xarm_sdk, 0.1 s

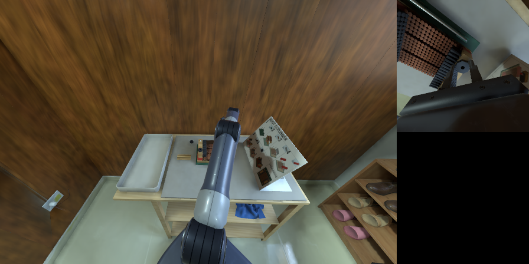R 341 -596 927, 0 0 -100, 4 -100 0, 30. Base. Camera 0 88 1566, 54 -58 -61, -73 -68 0
arm.set_servo_cartesian([341.3, -595.7, 926.6, 179.9, -0.3, 2.1])
arm.set_gripper_position(230)
base.move(0.0, 0.0, 0.0)

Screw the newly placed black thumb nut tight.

arm.set_servo_cartesian([341.8, -595.4, 926.7, 179.6, -0.6, 1.1])
arm.set_gripper_position(323)
